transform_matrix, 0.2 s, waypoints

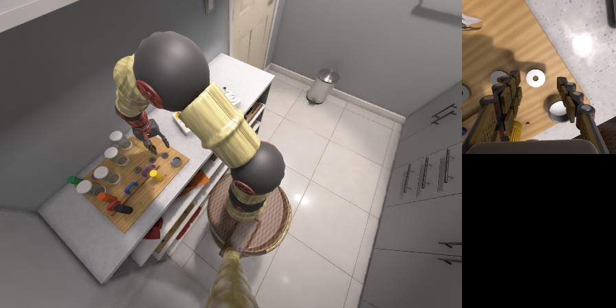R 526 4 90, 0 -1 -100, -54 -84 1, 52. Base. Camera 11 139 799, 25 -38 -89, -83 -55 0
matrix: 0.839 -0.545 -0.003 0.526 -0.545 -0.839 -0.006 0.004 0.001 0.007 -1.000 0.090; gripper: 0.052
base: 0.000 0.000 0.000

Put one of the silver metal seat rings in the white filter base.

matrix: 0.839 -0.545 -0.002 0.523 -0.545 -0.839 0.000 0.012 -0.002 0.002 -1.000 0.088
